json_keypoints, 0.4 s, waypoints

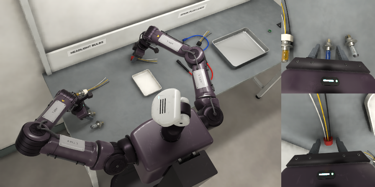R 698 -169 871, 19 29 -94, -84 54 0, 52. L 428 219 878, -1 -41 -91, -100 2 0, 57. Base. Camera -194 342 2110, 43 -30 -85, -43 -90 10
{"right": {"points": [675.8, -204.0, 983.5, 728.7, -189.0, 870.9, 667.7, -149.8, 870.8]}, "left": {"points": [428.9, 268.3, 987.0, 389.4, 219.4, 877.8, 466.1, 218.2, 877.6]}, "base": [0.0, 0.0, 0.000]}

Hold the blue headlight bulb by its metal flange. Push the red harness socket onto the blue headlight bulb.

{"right": {"points": [676.4, -203.4, 979.5, 729.2, -188.2, 866.8, 667.8, -149.7, 866.6]}, "left": {"points": [428.7, 265.9, 983.5, 389.5, 217.5, 873.9, 466.2, 217.0, 873.6]}, "base": [-0.2, 0.7, 0.000]}
